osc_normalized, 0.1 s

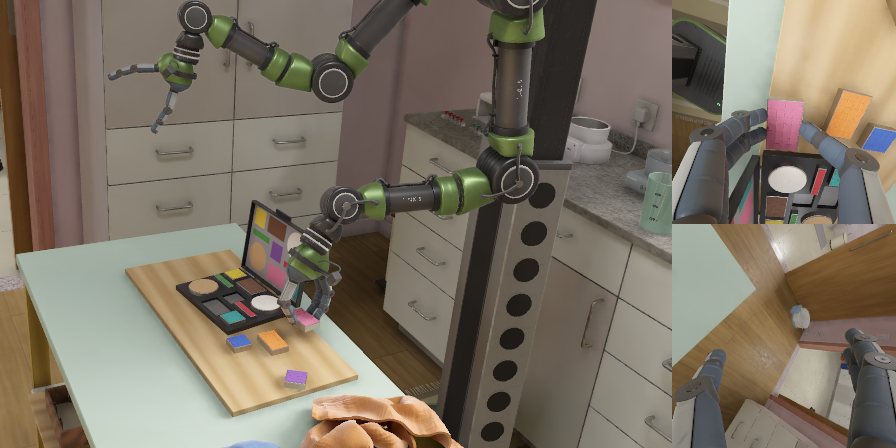R 756 -207 341, 77 -1 -64, 62 -23 75, 126, tips 0 -75 146, 12 74 147, -12 74 147. L 419 268 54, 0 0 -100, 88 48 0, 34, tips 0 26 145, 12 -25 147, -12 -26 147. Camera 681 1605 871, -21 -89 -41, -98 19 9

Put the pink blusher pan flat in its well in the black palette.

[0.000, 0.000, 0.000, 0.000, 0.000, 0.000, -1.00, 0.000, 0.000, 0.000, 0.000, 0.000, 0.000, 0.000, 0.000, 0.000, 0.119, -0.043, 0.026, 0.000, 0.000, -0.007, 0.70, 0.000, 0.000, 0.000, 0.000, 0.000, 0.000, 0.000, 0.000, 0.000]
